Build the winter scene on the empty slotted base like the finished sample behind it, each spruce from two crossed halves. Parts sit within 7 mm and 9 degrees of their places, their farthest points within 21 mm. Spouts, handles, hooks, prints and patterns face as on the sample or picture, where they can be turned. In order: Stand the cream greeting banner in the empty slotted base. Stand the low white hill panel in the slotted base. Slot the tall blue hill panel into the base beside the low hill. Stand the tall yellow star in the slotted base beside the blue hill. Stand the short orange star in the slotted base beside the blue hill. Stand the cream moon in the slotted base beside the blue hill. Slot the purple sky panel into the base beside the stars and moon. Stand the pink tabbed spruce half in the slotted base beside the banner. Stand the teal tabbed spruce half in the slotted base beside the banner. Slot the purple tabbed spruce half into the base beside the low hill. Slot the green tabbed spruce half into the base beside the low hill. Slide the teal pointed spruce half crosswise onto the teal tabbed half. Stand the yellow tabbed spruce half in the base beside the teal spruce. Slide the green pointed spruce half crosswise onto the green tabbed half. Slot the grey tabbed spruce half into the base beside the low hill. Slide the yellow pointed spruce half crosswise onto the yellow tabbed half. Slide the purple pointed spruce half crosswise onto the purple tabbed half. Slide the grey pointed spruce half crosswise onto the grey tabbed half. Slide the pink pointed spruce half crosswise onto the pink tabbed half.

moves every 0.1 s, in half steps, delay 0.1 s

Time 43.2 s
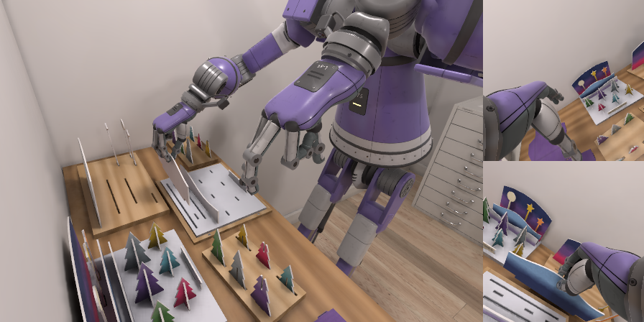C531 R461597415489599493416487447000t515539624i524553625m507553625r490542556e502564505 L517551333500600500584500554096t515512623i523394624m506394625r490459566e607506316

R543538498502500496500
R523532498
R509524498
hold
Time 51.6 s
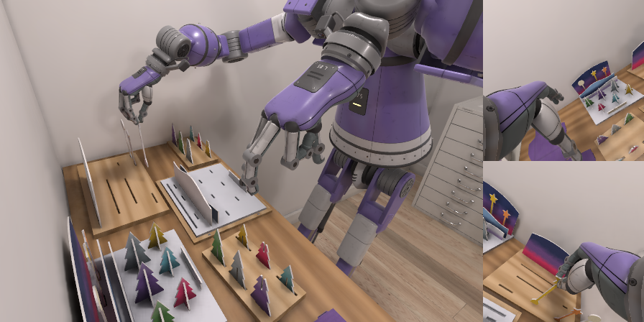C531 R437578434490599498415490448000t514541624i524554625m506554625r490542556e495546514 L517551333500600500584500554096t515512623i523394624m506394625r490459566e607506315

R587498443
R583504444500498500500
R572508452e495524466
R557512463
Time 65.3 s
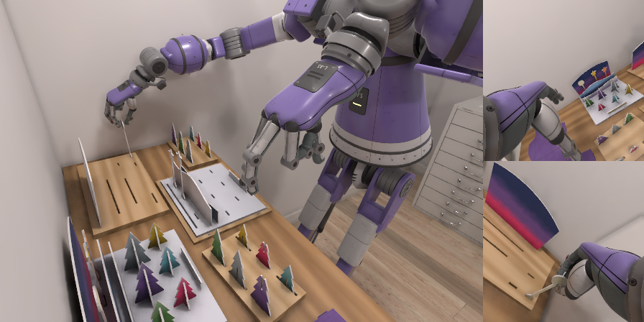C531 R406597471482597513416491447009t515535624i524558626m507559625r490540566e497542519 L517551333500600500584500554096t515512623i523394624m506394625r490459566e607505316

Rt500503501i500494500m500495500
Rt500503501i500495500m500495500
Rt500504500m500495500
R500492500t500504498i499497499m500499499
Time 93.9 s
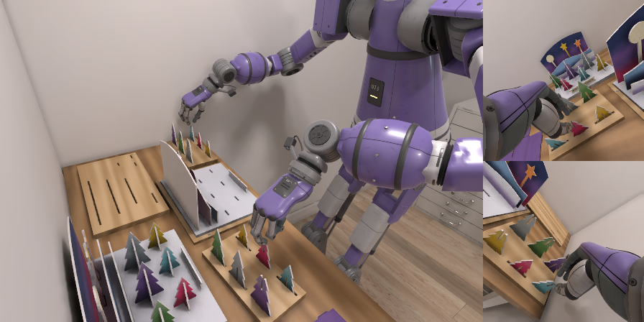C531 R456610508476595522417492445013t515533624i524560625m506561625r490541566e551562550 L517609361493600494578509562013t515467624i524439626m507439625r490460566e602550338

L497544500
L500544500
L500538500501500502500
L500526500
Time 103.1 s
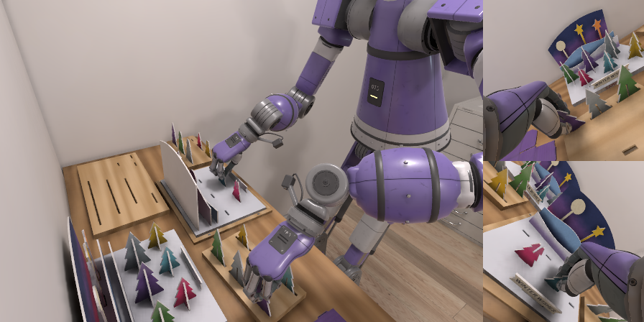C531 R490622435477595521417492445000t515539624i524552625m507552625r490542556e555588505 L514617336493600494578509562013t515468624i524439625m507439625r490460566e607549337

R500504500t502509497i499496499m499495498r500501499 L500502500t500497500i500502500m500502500
R500502500t500503499i500499499m500498499r500501500 L499504498t500495500i500505500m500505500
Rt500499500i500501500m500501500r500499500
R498498501t500499500i500501500r500499501 Lt500495500i500505500m500505500
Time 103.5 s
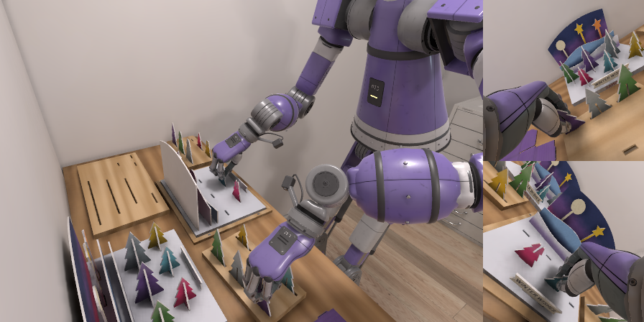C531 R490622435478595521417492445000t515538624i524553625m507553625r490543556e555588505 L514618336493600494578509562006t515464624i524443625m507443625r490460566e607549337

R498490501t500498500i500502500m500502500 L500492500t500495500i500505500m500505500
R498478501t500498500i500502500m500503500 L500480500i500505500m500505500
R498462501t500496500i500504500m500504500 L500466500t500499500i499501500m500501500
R498450504t500497500i500505500m500505500r500499502 L500454503t501493497i499502498m499502498r500500499e503476488
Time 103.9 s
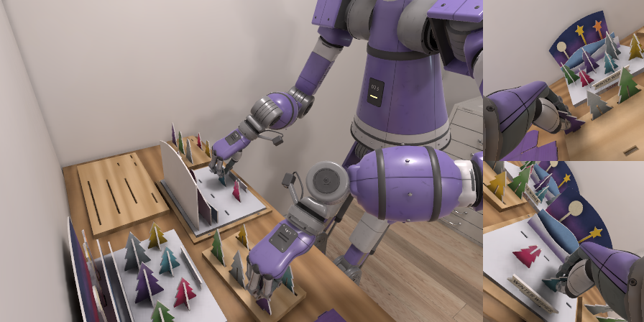C531 R490618435478595521417492445006t515535624i524555625m507556625r490542557e554588504 L514614336493600495578509562001t515462625i524447626m507447626r490460566e607548336

R489444513496500498500i500505500m500504500r500499505 L501446514t502487495i498504498m499504497r500500497e501474487
R479446525495500496500r500499505 L501446529500502500500t502485494i499506497m499506496
R462448546492500496500r500499506e469480535 L500450547r500500497
R449452562491500494500m500501501 L497454567500504500500i498507497r500500497
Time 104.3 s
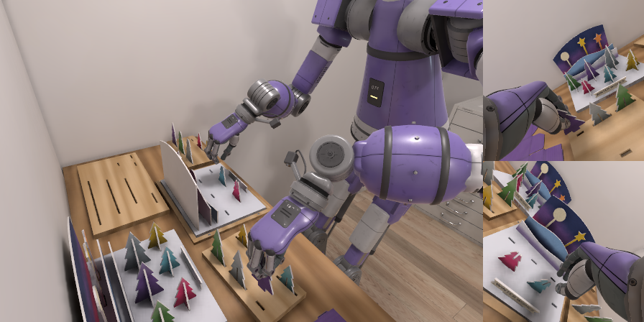C531 R486606440479596517417492445012t515533624i524560625m507560625r490541562e550586508 L514603341493600494578509562000t515460624i524446625m506446625r490460563e607544334

R439460575490500493500r500499503 L491462589
R434470583487500492500r500500502 L485470601502504499500t501488496r500500497
R431478588487500492500 L475478605502504499500
R431486585488500494500 L469486603500504500500r500499497e429524532
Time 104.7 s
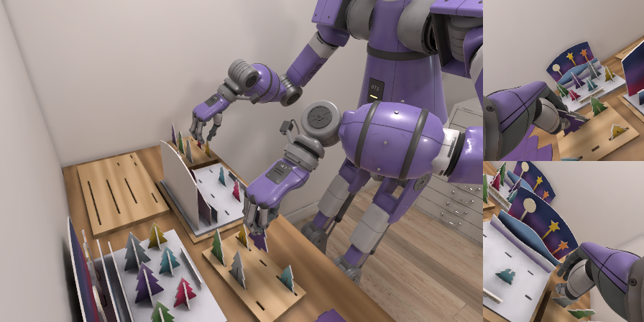C531 R472599457485598509416492446013t515533624i524560625m507561626r490540566e544579520 L511596361493600495580509560000t515460624i523446625m506446624r490460560e598548337

R428492585490500493500 L463494602500504500500e422524540
R431498585488500491500 L458498601500504500500e420524549
R435502580488502494500 L452502600500504500500r500499498e421526558
R442508573489502496500 L449506600500504500500e421522565
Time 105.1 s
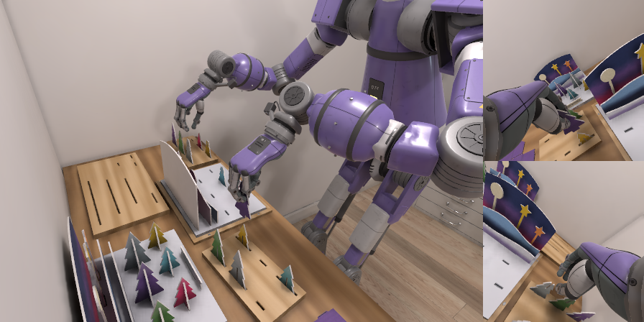C531 R460598472490599502416492447013t515533624i524560625m507561626r490540566e541574527 L503596380493600495581509558000t515460624i523446625m506446624r490459558e586551344

R456516555492500496500 L450512594500504500500e428520568
R465518543495500496500 L450516597500504500500i499507498r500498499e433518574
R481522524496500498500 L452522593500504500500e440516577
R493520510 L453526592500504503500e448514578
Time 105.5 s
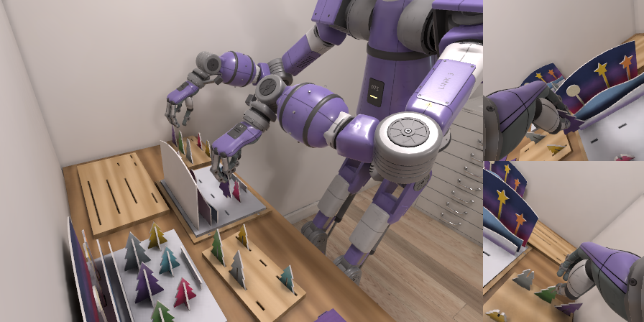C531 R450602483493600496415492447013t515533624i524560625m507561626r490540566e539570531 L491599402493600495583509555000t515460624i523446625m506446624r490457556e567556363

R500516503 L462534583501504502500e459514572
L469536573500504500500
L478538551
L486538535500502503500
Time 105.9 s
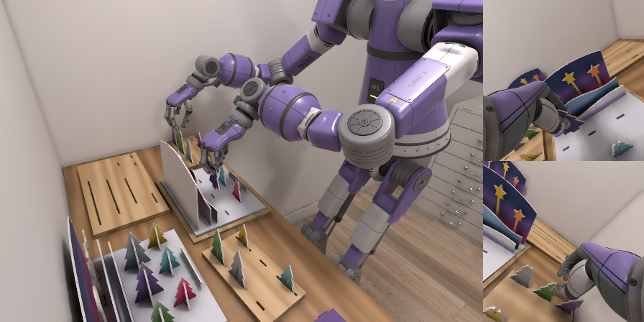C531 R450604484493600496415491447013t515533624i524560625m507561626r490540566e539571531 L484606418493600495584509553000t515460624i523447625m506446624r490456555e560559377

L494534519
L499524506
L500512500
hold
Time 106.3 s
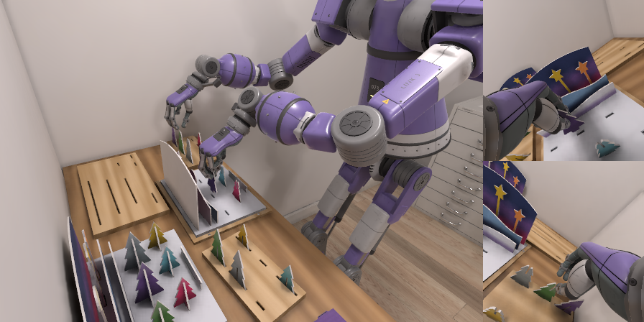C531 R450604484493600496415491447013t515533624i524560625m507561626r490540566e539571531 L483611420492600495584510553000t515460624i523447625m506446624r490456555e560561380

hold
Lt500487495m500506498
R500502500 L500500497502500499500
R499518498 L500506497509504498500
R499536498 L499512496513506498500
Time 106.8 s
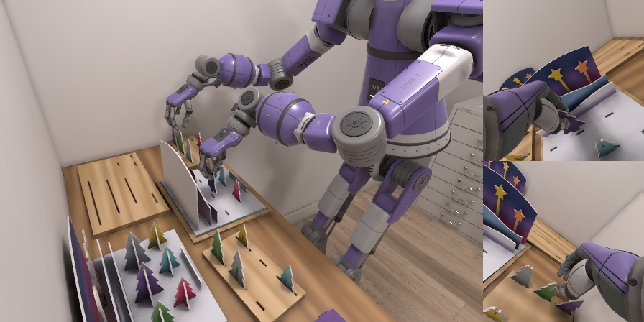C531 R450604484492600496415491447013t515533624i524560625m507561626r490540566e539571531 L483612420492600496585509553000t514460624i523447625m506446625r490456555e561562379

R500552500 L499516498512504499500
R498554501 L499516498
R500546503 L500518500
R500532500 L500518500
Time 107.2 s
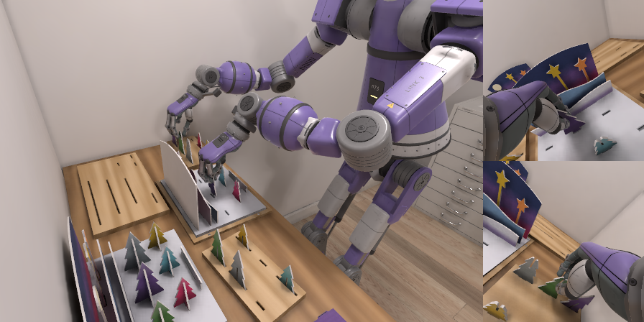C531 R450613483493600496415492447013t515533624i524560625m507561626r490540566e541573529 L483614420493600503586505551000t514460624i523447625m506446625r490456555e562563378

R500516500 L500520500
L503524500
R500500500 L500516500
L500506500t503488496m499507496
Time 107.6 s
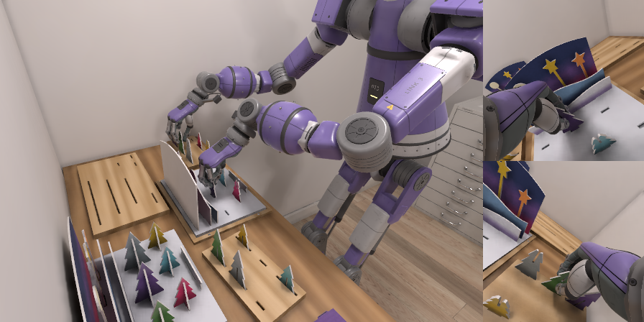C531 R450618484493600496415491447013t515533624i524560625m507561626r490540566e541574528 L483619420493600503586505551000t513459624i523447625m507446626r490456555e563564379

hold
hold
L500492500e494492495
L500482500
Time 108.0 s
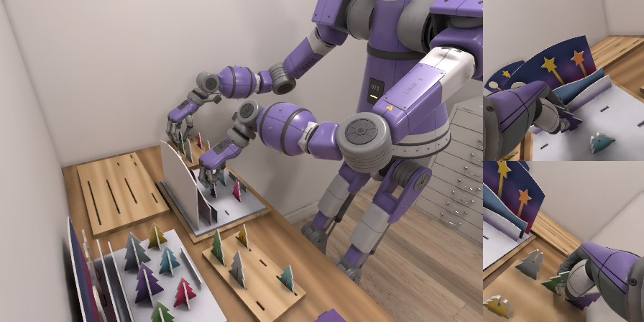C531 R450618484493600496415491447013t515533624i524560625m507561626r490540566e541574528 L483619420493600503586505551000t513460624i523447625m506446625r490456555e563564379

L499472498
L500468500
L500472500
L500482500
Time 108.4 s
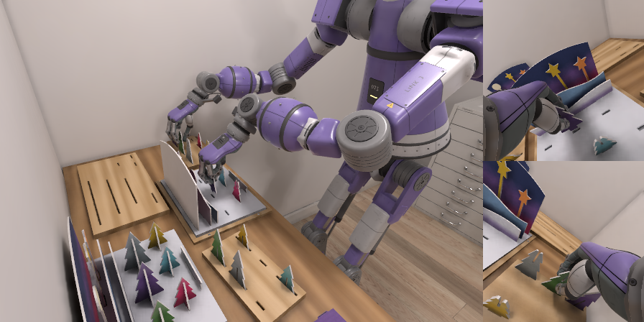C531 R450617484493600496415491447013t515533624i524560625m507561626r490540566e541574528 L483613420492600503586505551000t513460624i523447625m506446625r490456555e562562377

L500492500
hold
hold
L500506503496494501500
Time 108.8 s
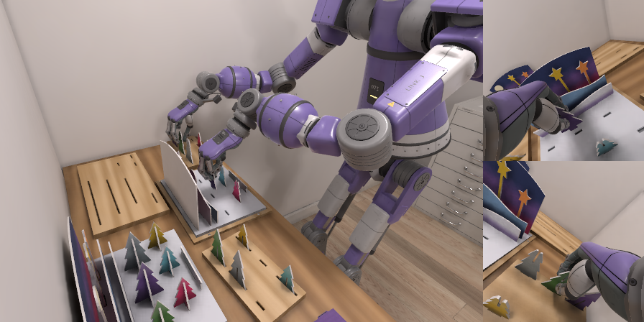C531 R450617484493600496415491447013t515533624i524560625m507561626r490540566e541574528 L483612420493600503586505551000t513460624i523447625m506446625r490456555e562562377

L500514503492488503500
L500520503
L500522500
L499524498
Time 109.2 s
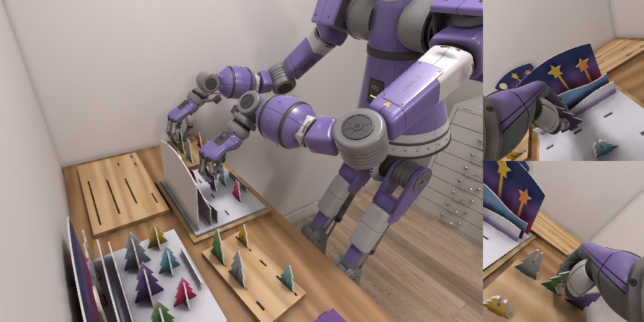C531 R450618484493600496415491447013t515533624i524560625m507561626r490540566e541574528 L483615420491600499583508555000t513460624i523447625m506446625r490456555e562563380

L500524500
L501522502
L500520500
L500520500
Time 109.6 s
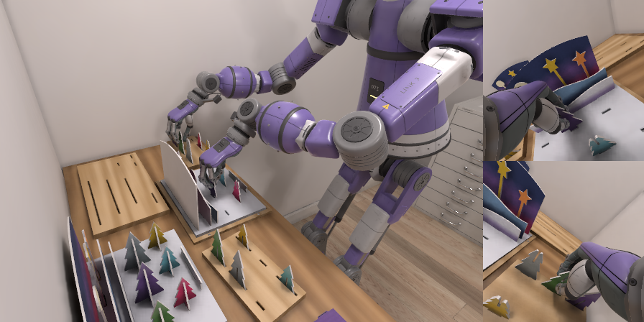C531 R450617484493600496415491447013t515533624i524560625m507561626r490540566e541574528 L483619420491600499583508555000t513460624i523447625m506446625r490456555e562565381

L502520499
L502514499
hold
Lt504488496
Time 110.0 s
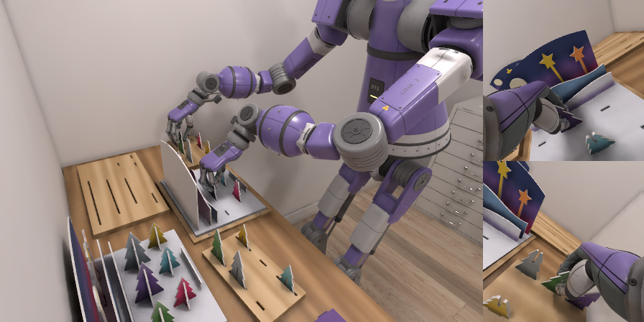C531 R450617484493600496415491447013t515533624i524560625m507561626r490540566e541574528 L483622420491600499583508555000t513460624i523447625m506446625r490456555e563565382

hold
Rt500501501i500499501m499496500 Lt503491497i499505498m500505498
R500502500t500504501i500497501m499494500 L501504502t500497499i500502499m500502499
R500504500t500504500i500496500m500494499 L500502500t499500500i500499500m500499500
Rt500506500i500493500m500494500 L500500500t499501500i500498500m500498500
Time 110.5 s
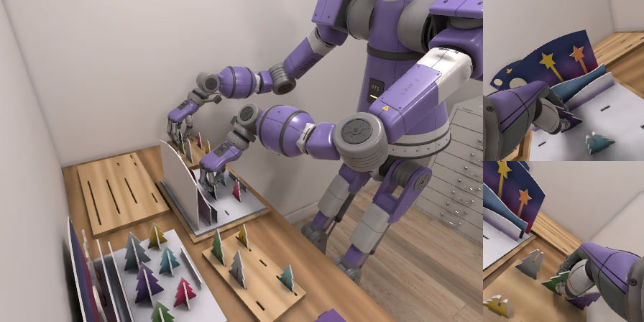C531 R450618484493600496415491447006t515536625i524558626m506556626r490540566e541574528 L483622420491600499583508555000t514461624i524447625m506446625r490456555e563565382

R499498498t500506500i500494500m500495500 L500496500t500501500i500498500m500498500
R500490500i499494500m500496500 L500488500t500502500i500497500m500498500e494490495
R500480500t500504498i499498498m500498498 L500478500t500505500i500494500m500495500r500501502
R498464501t501509496i498496498m500496497r500500498 L500460500t501505500r500501505
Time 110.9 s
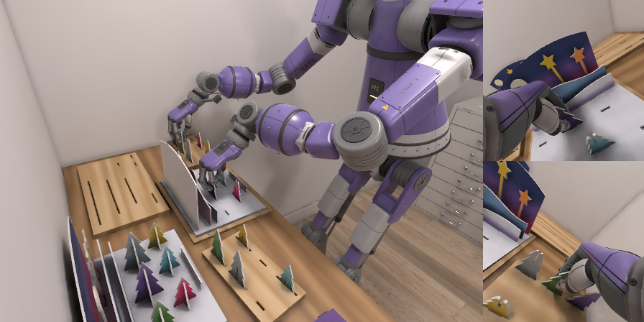C531 R450616483493600496415491447000t515538625i524553626m506553626r490540566e541574529 L483619420491600499583508555006t513464624i523443625m506443625r490457556e562564381

R500448500t501515494i498495497m499494496r500500497 L502446499r500501505
R500434497m499493496 L504440495r500501505
R502428493499500498500i499493497r500500497 L508446487t501500500r500501505
R510428480r500500497 L519452469499498498500t501500500r500501504e506482461
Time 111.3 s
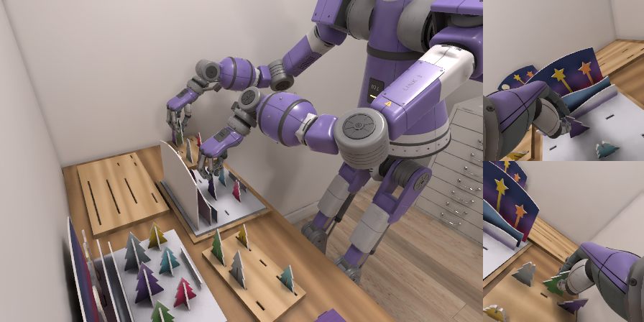C531 R450603483493600495415491447000t515540624i523553625m506552625r490540563e539570531 L484608419491600499583508555012t514467624i524439625m506439625r490458562e561561377

R521438465 L531462447r500501503e518484447
R532442439r500500497 L543468426499496498500r500501502e535488429
R542446422 L552476412e551490420
R550458409500500500500 L559484405499496498500e563490417
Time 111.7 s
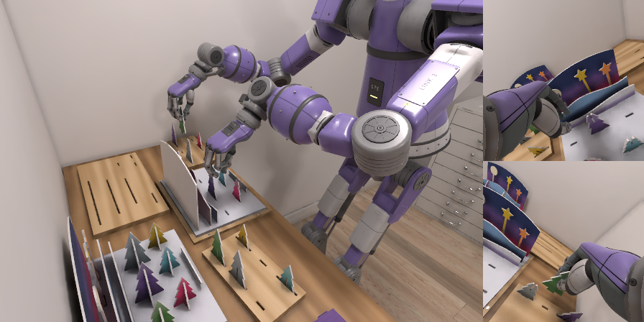C531 R457591472493600495415492447000t515539624i524553625m506552625r490540559e536570528 L492601405492600498582508557012t515467624i524439625m506439625r490460566e568558364

R552464402r500501498 L559488402e571486421
R554476401 L558496403497496500500e575484427
R554482398 L558500400e581478431
R556492397r500501499 L559504402499496498500e584474436
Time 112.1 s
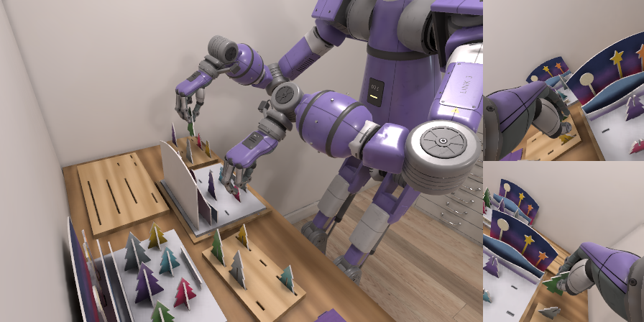C531 R468585451493600495415491448000t515539624i524553625m506552625r490541557e534574517 L505599384492600496580509559012t515467624i524439625m506439625r490460566e584555348

R557498396498500501500 L560506399e588470440
R555504400 L559510402499496498500e589468449
R554512401t501514495i498494498r500501499 L559514405499496498500e586466459
R554518401 L554516408e581464465
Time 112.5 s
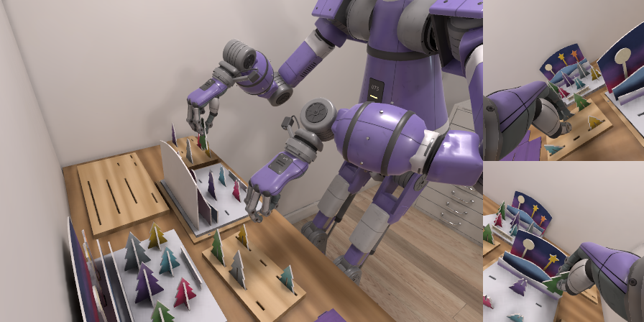C531 R479586430492600495415490448000t515539624i524553625m506552625r490542556e535578502 L517601364492600496579509561012t515467624i524439625m506439625r490460566e603548337

R554532401 L552522415499498498500e573468474
R551544408 L542524432499498498500e555476484
R546552414e512502462 L530526450e537484493
R538566430e495494486 L517528470499498498500
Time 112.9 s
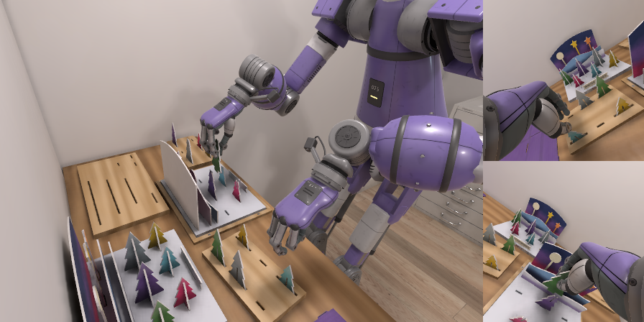C531 R490594410492600495415491448000t515539624i523553625m506552625r490543556e538581489 L526606349493600495578508561012t515467624i524439625m506439625r490460566e615543333

R528570450e498498494 L508524487
R517570470e513508498
R510560483e517512500 L500504500
R504542495
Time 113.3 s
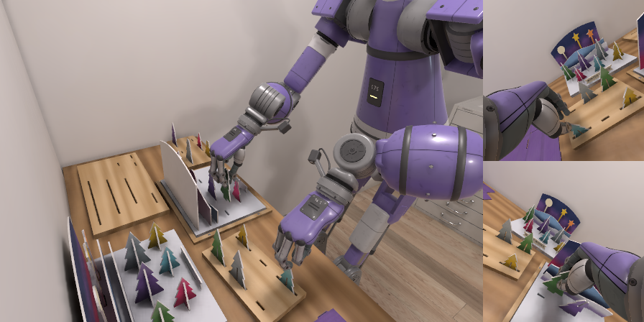C531 R494608402492600495415491448000t515539624i523553625m506552625r490543556e539581488 L527609347494600494578508562012t515467624i524439625m506439625r490460566e616543333

R502530499
R499512498
R500506500
hold
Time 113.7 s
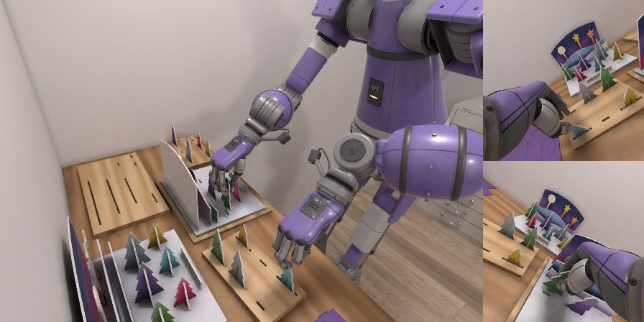C531 R495612402492600495415491448000t515539624i523553625m506552625r490543556e540582488 L527609347494600494578508562012t515467624i524439625m506439625r490460566e616543333

hold
R497504500498494494500 L501514502501500502500
R496512498500488490500 L501528502
R497516500501490492500 L500536500
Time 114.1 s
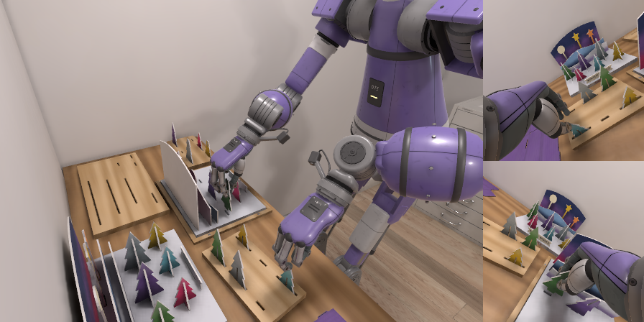C531 R494613402496600494417493444000t515539624i523553625m506552625r490543556e539581489 L528612347493600495578508562012t515467624i524439625m506439625r490460566e616544333

R500518500 L500536500
R500518500 L500532500
R500520500 L500522500
R500520500 L500512500
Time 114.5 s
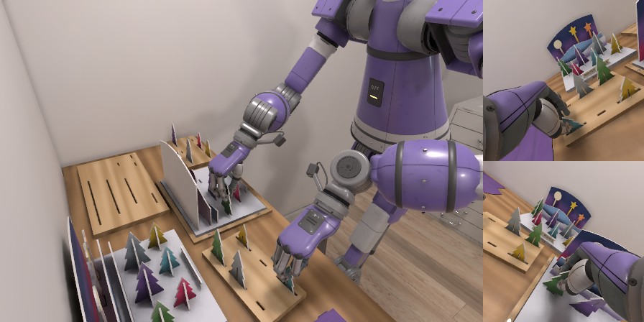C531 R494616402498600494418495443000t515539624i523553625m506552625r490543556e540582489 L527618347493600495578509562012t515467624i524439625m506439625r490460566e615547335

R500522500
hold
R501508502
R501506502
